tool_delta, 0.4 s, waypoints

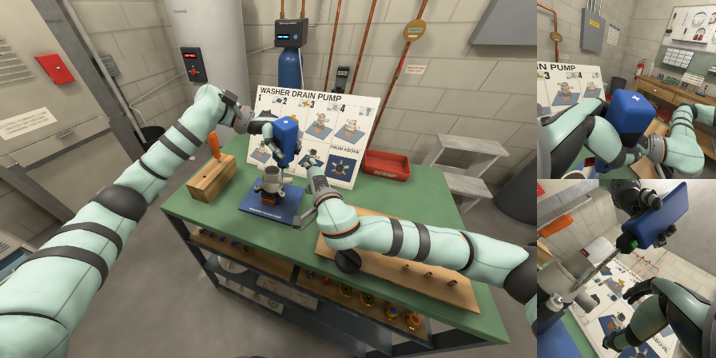R 99 365 397, -8 66 75, -5 -75 66, 60, tips 12 3 105, 20 75 106, 6 75 105. L 43 240 347, 50 51 -70, -81 -1 -59, 27, tips 9 -16 103, 21 -53 105, 4 -58 105. Base. Head 10 32. Camera 478, -2 68 73, 100 3 0

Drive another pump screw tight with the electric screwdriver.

R500500500500500500499t500500500i500500500m500499500 L503503502499504498485t506476494i499509497m500515494 B500500500
